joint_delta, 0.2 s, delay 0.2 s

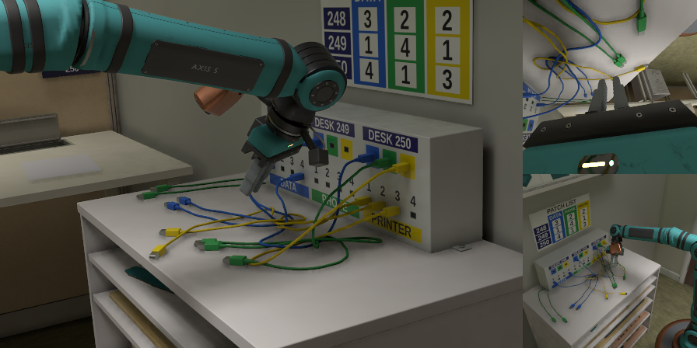R joints 15 6 99 31 92 -121, 669 -40 112, -11 56 -82, -98 -21 -1, 12. Camera -194 -963 436, 67 70 -24, 71 -70 -6

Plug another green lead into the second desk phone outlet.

R446522530422541312500
